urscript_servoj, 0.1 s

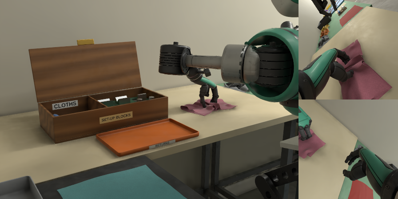R joints 94 77 -74 128 66 -75 53, 485 -249 133, 0 1 -100, 100 0 0, 22, tips 15 28 124, 23 66 125, 6 65 125, -10 40 66, -22 39 60. L joints 100 29 -101 80 121 -51 -52, 546 2 15, 1 -2 -100, -2 100 -2, 26, tips 16 -28 123, 23 -71 125, 6 -68 124, -10 -40 59, -21 -40 54. Torso joints 202. Base. Camera -514 946 434, 82 -50 -27, -52 -85 -1
servoj([1.6370, 1.3437, -1.2876, 2.2325, 1.1585, -1.3096, 0.9192]) # right
rq_move(195) # right
set_thumb([0.015, 0.028, 0.124]) # right
set_index([0.023, 0.066, 0.125]) # right
set_middle([0.006, 0.065, 0.125]) # right
set_ring([-0.010, 0.040, 0.066]) # right
set_little([-0.022, 0.039, 0.060]) # right
servoj([1.7407, 0.5139, -1.7623, 1.3925, 2.1130, -0.8892, -0.9038]) # left
rq_move(186) # left
set_thumb([0.016, -0.028, 0.123]) # left
set_index([0.023, -0.071, 0.125]) # left
set_middle([0.006, -0.068, 0.124]) # left
set_ring([-0.010, -0.040, 0.059]) # left
set_little([-0.021, -0.040, 0.054]) # left
set_torso([0.202])
set_base([0.000, 0.000, 0.0000])

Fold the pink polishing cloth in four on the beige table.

servoj([1.6370, 1.3418, -1.2879, 2.2305, 1.1583, -1.3100, 0.9187]) # right
rq_move(196) # right
set_ring([-0.010, 0.041, 0.065]) # right
set_little([-0.021, 0.039, 0.059]) # right
servoj([1.7355, 0.5130, -1.7638, 1.3893, 2.1131, -0.8888, -0.9078]) # left
rq_move(189) # left
set_thumb([0.016, -0.027, 0.124]) # left
set_index([0.023, -0.068, 0.125]) # left
set_middle([0.006, -0.066, 0.124]) # left
set_ring([-0.010, -0.042, 0.059]) # left
set_little([-0.021, -0.040, 0.053]) # left
set_base([0.000, 0.000, 0.0001])
